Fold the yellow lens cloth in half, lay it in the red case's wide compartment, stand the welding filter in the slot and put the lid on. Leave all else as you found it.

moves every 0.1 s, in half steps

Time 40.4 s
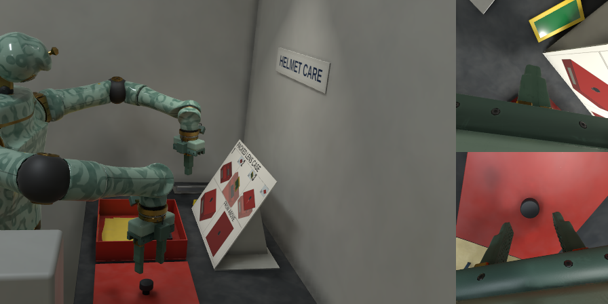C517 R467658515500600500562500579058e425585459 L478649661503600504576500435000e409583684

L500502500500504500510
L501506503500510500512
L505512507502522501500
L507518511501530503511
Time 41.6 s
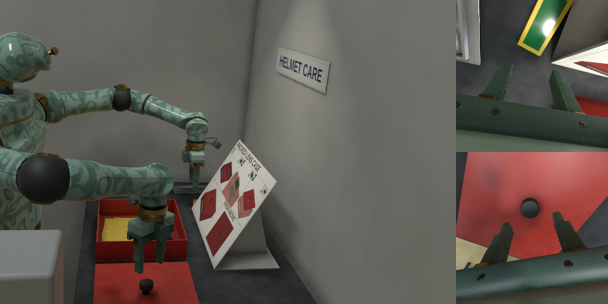C517 R467658515500600500562500579058e425585459 L483660666501600501524501403054e413589680

L510522510500536500500
L508520509499532502503
L507514508499524502500
L503510506500516500500
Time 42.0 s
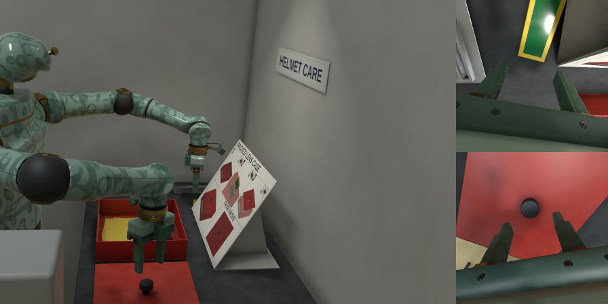C517 R467658515500600500562500579058e425585459 L485665669500600500500500400066e415592678

hold
hold
L500498500
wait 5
L497498501500502500500
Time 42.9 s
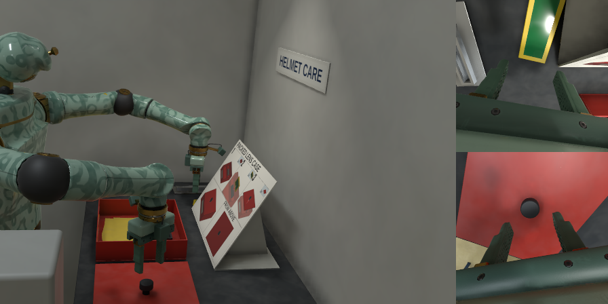C517 R467658515500600500562500579058e425585459 L485665669500600500499500400066e415592678

hold
L498498499500500500500
hold
hold
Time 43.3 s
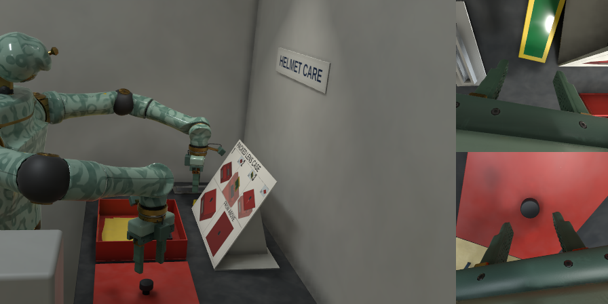C517 R467658515500600500562500579058e425585459 L485665669500600500498500400066e415592678

L500512500
L500526500
L500542500
L500548500
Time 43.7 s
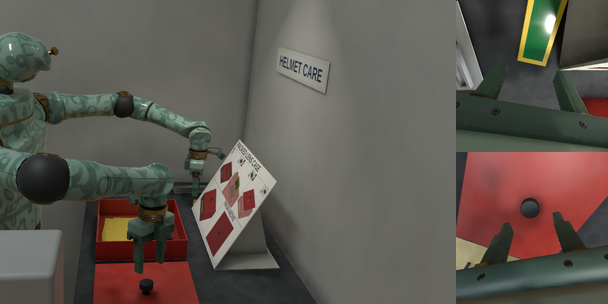C517 R467658515500600500562500579058e425585459 L485670669500600500498500400066e416595677

L500544500
L500532500
L500516500
hold
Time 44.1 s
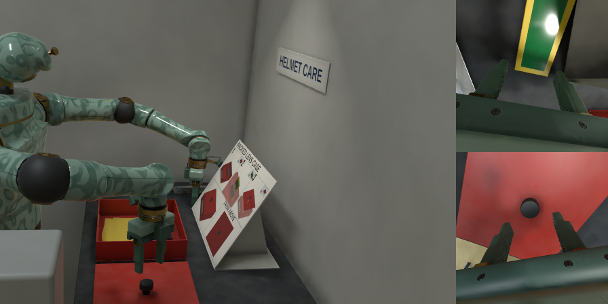C517 R467658515500600500562500579058e425585459 L485677669500600500498500400066e417599676

hold
L497500501
hold
hold
L500502500
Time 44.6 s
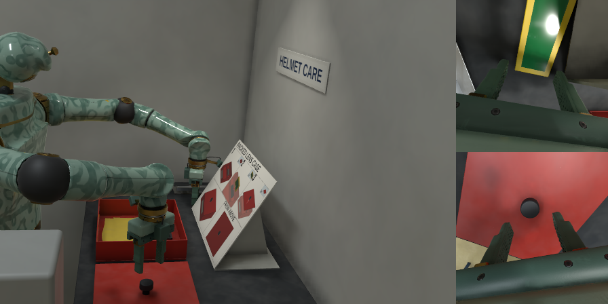C517 R467658515500600500562500579058e425585459 L485677669500600500498500400066e417599676

L500508500
L498512499
L497510501
L499510502
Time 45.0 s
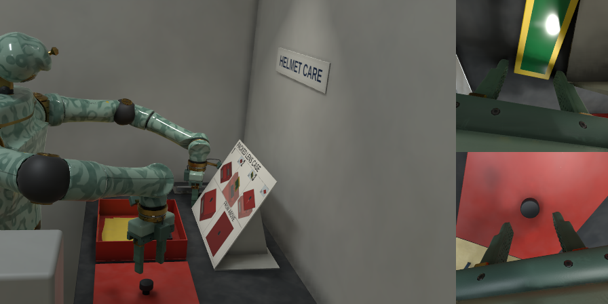C517 R467658515500600500562500579058e425585459 L485679669500600500498500400066e417600676

L499510502
L498512499
L500498500
hold
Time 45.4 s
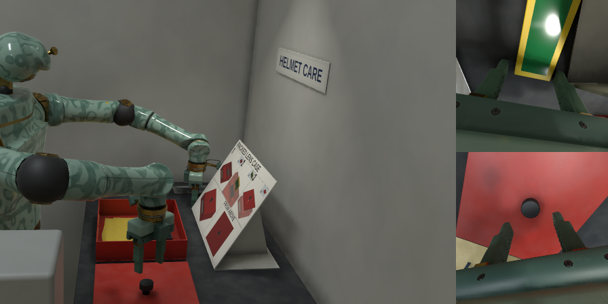C517 R467658514500600500562500579058e425585459 L485680669500600500498500400066e417601675

hold
hold
hold
L498500499
hold
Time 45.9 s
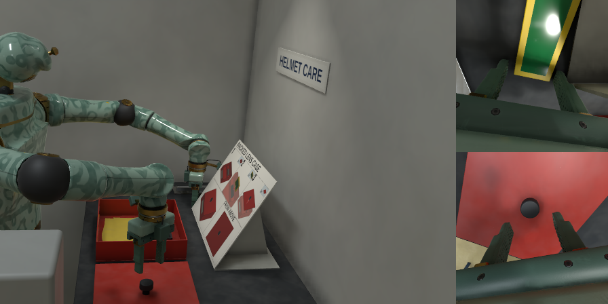C517 R467658515500600500562500579058e425585459 L485680669500600500498500400066e417601675

L497498501
L497498501500500500464
hold
L500498500
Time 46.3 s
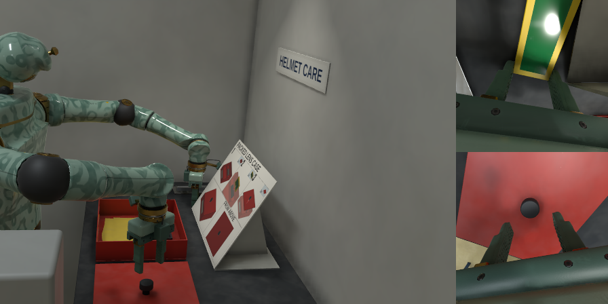C517 R467658515500600500562500579058e425585459 L485680669500600500498500400050e417601676

hold
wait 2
L492486502
R499498502 L484474504
R498492508501500498500 L473458507
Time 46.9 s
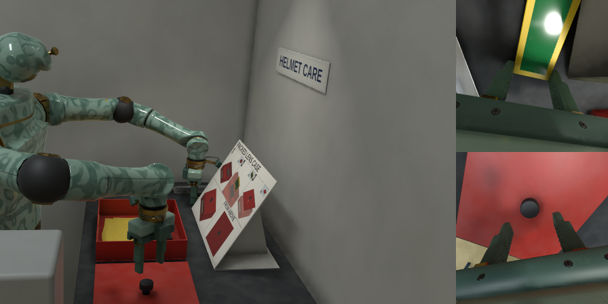C517 R467658515500600500562500579058e425585459 L484678669500600500498500400050e415599678

R495482520505500496500 L462448506
R491464543512500491500 L452436500
R488446565518500485495 L444432493
R486436580521500484500 L440430488
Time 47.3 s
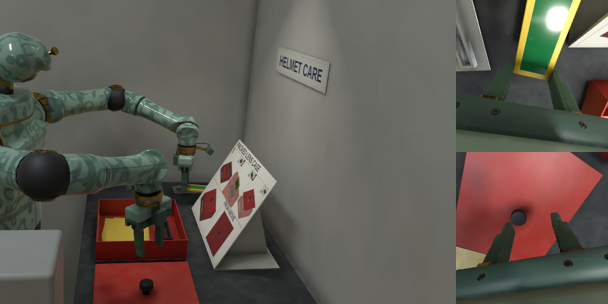C517 R466649525508599509561488578053e424583459 L473664669501600500498500400050e407591687

R486434584522500482497 L439430486499502502500
R485434586523502483500 L442430480496504502500
R484436588524500482497 L449430473494508506500
R484436592524500482500 L456430463491514508500
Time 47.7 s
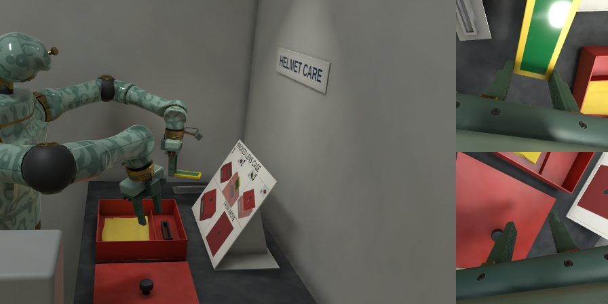C517 R463636543521595524558468575047e426581462 L462650665498600498494498400050e397584693

R485438595527500481496 L464430454488518509500
R484440599527500481500 L469430445485522510500
R483440601528500479497 L475430439482526511500
R483440601528500479500 L480430435480530511500
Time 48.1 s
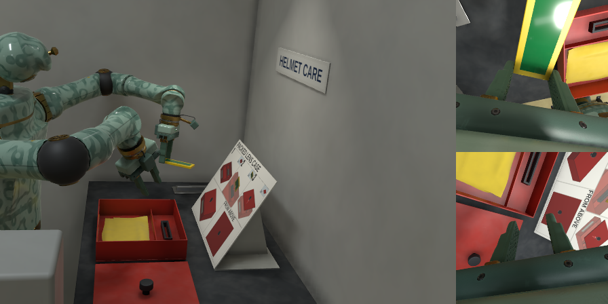C517 R460623564534585541553447566040e430579469 L456636654490599488478486403050e396578693

R482440600528500479497 L485432434477530512500
R483442598528500479500 L490434434476530509500
R484442597527500481496 L491436435476530509500
R483444594525500480500 L495440437475528507500
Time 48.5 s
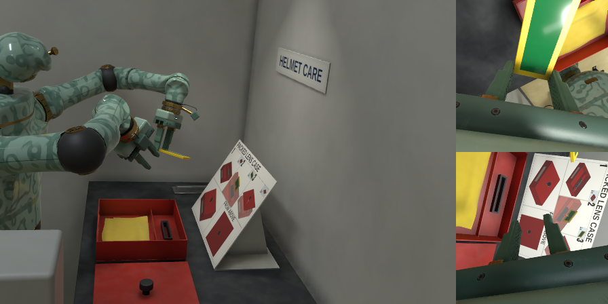C517 R457611585545570555544429554033e435577480 L454622641479594475460468414050e400574689

R483444589525500480500 L499442437474528506500
R483446585524500482500 L500446440475526504500
R486452577523500483497 L500450444477524503500
R488464558517500487500 L501464459482518503500
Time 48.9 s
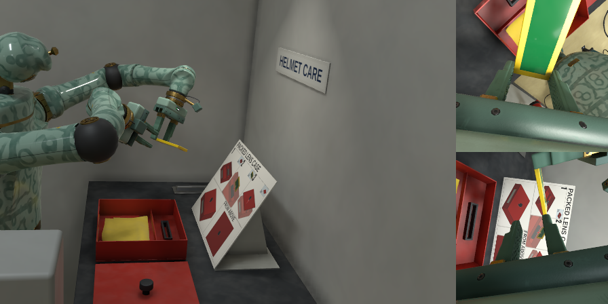C517 R455602600553556564535417543030e439575494 L454613630471589465448455427050e406571683

R491476536511500493500 L501476475487510502500
R497488517505500496500 L500488488495504501500
R499496506
hold
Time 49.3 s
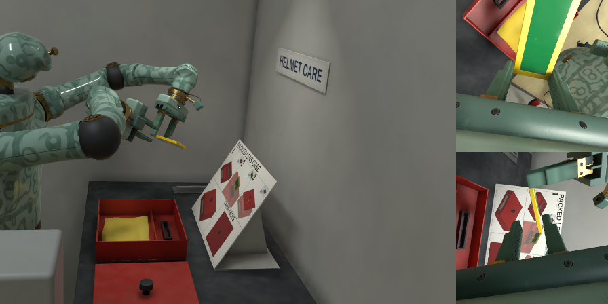C517 R454599605555550567532414539030e439574498 L454610627468587461446450433050e407570681

L498500499
hold
hold
R508502507
R516506516
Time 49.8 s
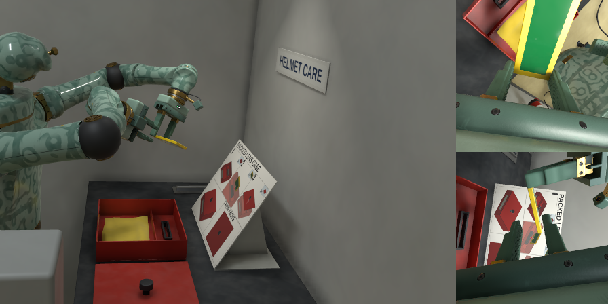C517 R455599606555550567532414539030e439575498 L454610627468587461446450432050e407570681

R529516530
R537522540
R537524540 L500498500498500499500
R528522535
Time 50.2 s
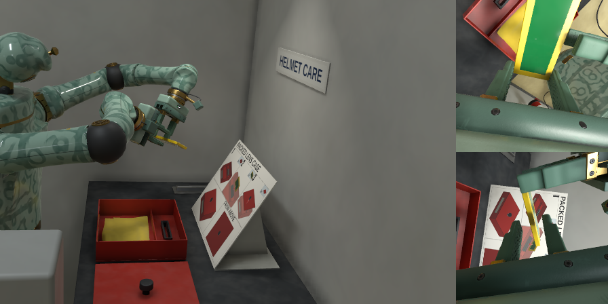C517 R463604614555551567532414539030e441578505 L454610627469587461446450433050e407570681

R521518528
R516514521
R507508511
hold
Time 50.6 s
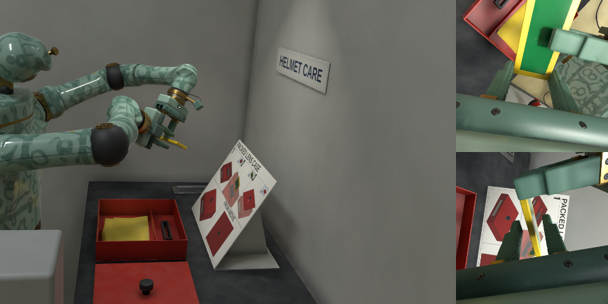C517 R465607617555551567532414539030e441581509 L454610627469587461445450433050e407570681

hold
R498498499502500501470
hold
hold
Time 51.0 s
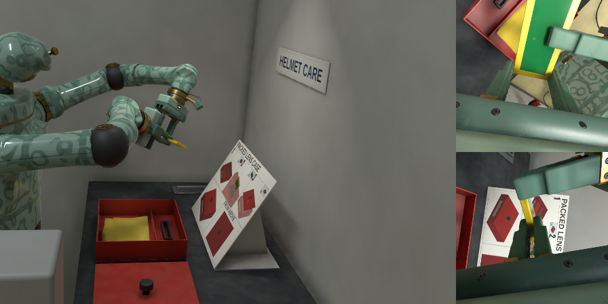C517 R465607617554550567532414539007e441582509 L454610627468586461446450433050e407570681

hold
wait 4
R498498499 L497500501501500498500
hold
hold
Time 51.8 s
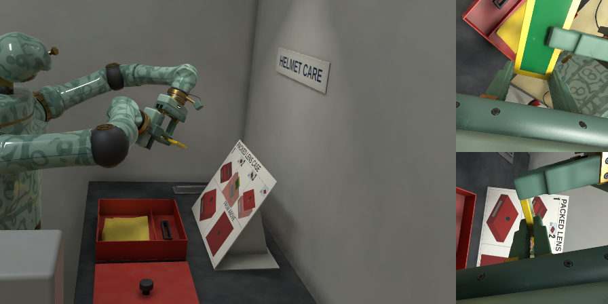C517 R465607617555550567532413539007e441582509 L454610627469586461446450433050e407571681

hold
L500500500503500499530
hold
hold
hold
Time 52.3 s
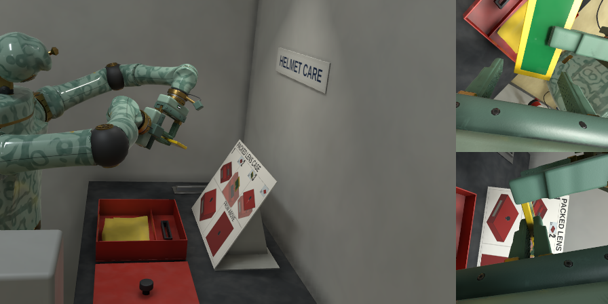C517 R465607617554550567532414539007e441582508 L454610627469587461446450432080e407570681

L501492503
L505480507
R499504497498502503500 L511470520501500498496
R500516493494504510500 L519462539505500496500
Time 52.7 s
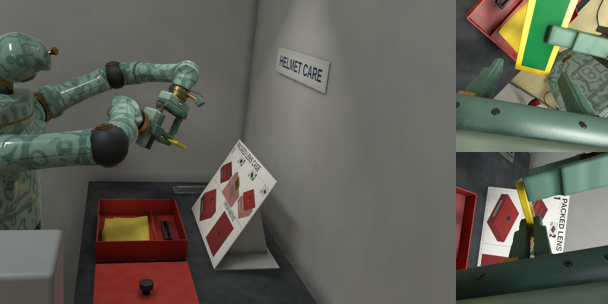C517 R465607617554550567532414539007e441581509 L455607628469587461445450432080e407568680

R503536488488510525500 L520488553509500492489
R507558481481516542500 L513536561517500487500
R507572476475522552500 L507576564521500484489e479514529
R506576473471526555500 L506590566523500483500e474522533
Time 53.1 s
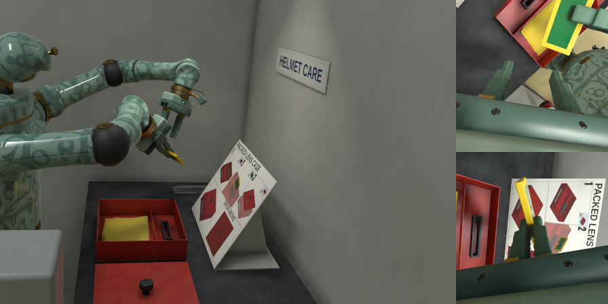C517 R467618613544572554558431544007e441582512 L459612641476593471442462428054e404568683

R505574471468528551500 L505588563523500483489
R506574469468530548500 L506588561523500483500
R505572471467532546500 L508588562523500481489
R505572471463534544500 L507586564523500481500
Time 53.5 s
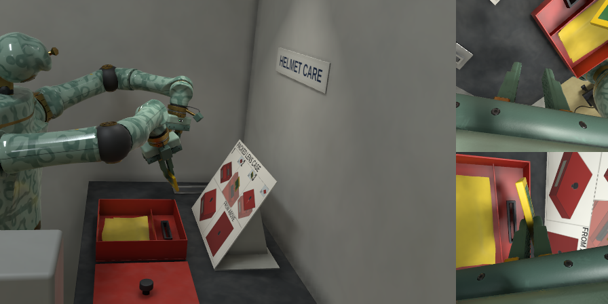C517 R468634607522593528586468539007e441583522 L461631654488598486438482424032e400574689

R505572471462532538500 L505582560522500482491
R504578472465530533500 L503574555520500486500
R503580479474524522500 L503554539515500490500
R502576489487514511500 L501528522508500493500
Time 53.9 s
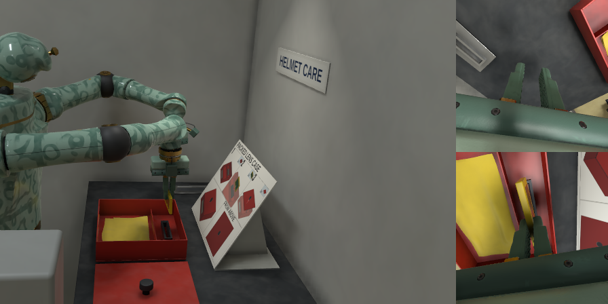C517 R469648602503600504597497525007e437589536 L462645664498600498437497422023e396581693

R500562496495504504500 L500508507
R499546497
R500528500
R500512500
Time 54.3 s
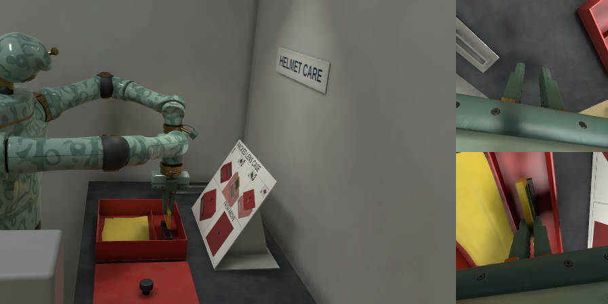C517 R469661601499600500598501522007e437595538 L462647666500600501437500423023e396581694

hold
R498498499
hold
R500498496
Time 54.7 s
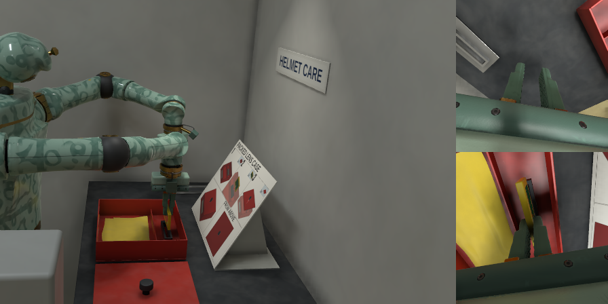C517 R469661601499600500598501522007e437595538 L462647666500600501437500422023e396581694

R501498487503502499500
R500498479
R500498477504502500500
R499498481504500500500
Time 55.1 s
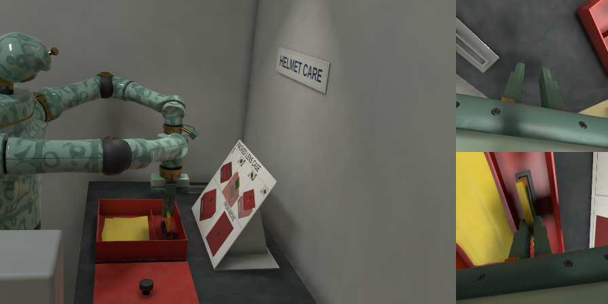C517 R469661598500600502598500521007e439595533 L462647666500600501437500423023e396581694

hold
hold
hold
R500502500
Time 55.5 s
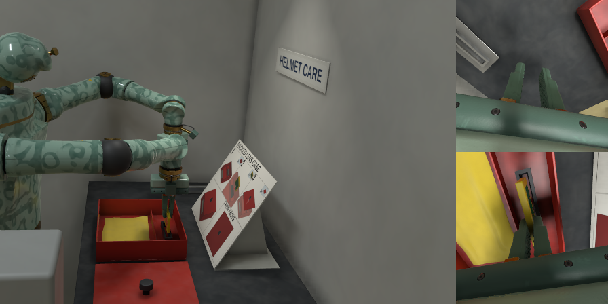C517 R469661597500600503598500521007e439595530 L462647666500600501437500422023e396581694

R500506500
R500510500
R500510500
R500510500
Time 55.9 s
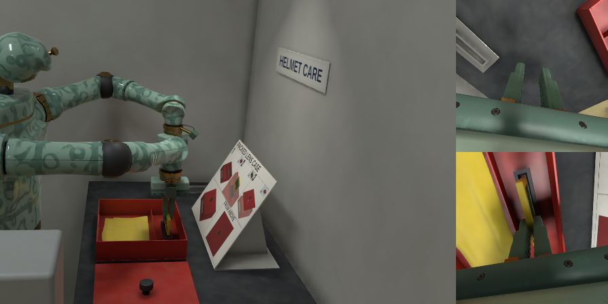C517 R469663597500600503598500521007e439596531 L462647666500600501437500422023e396581694

R498510499
R497510501
R497510501
R500510500
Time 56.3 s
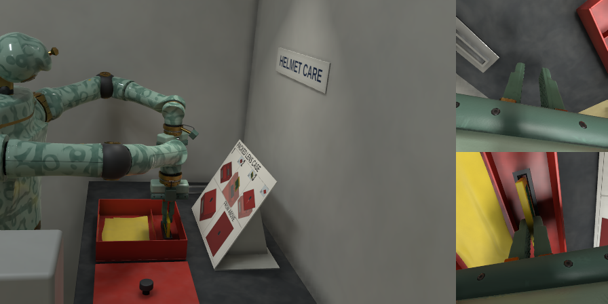C517 R469665597500600503598500521007e439598531 L462647666500600501437500422023e396581694

R500512500
R498512499
R498510499
R498508499
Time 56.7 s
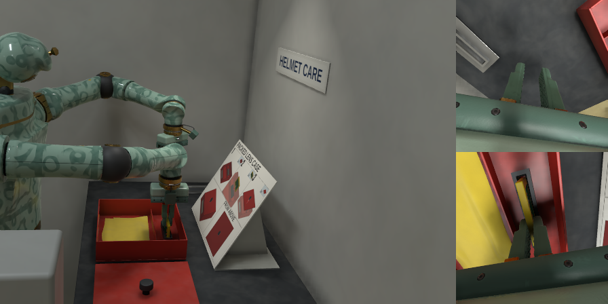C517 R469668597500600503598500521007e439599531 L462647666500600501437500422023e396581694

R500510500
R500510500
R498510499
R498498499
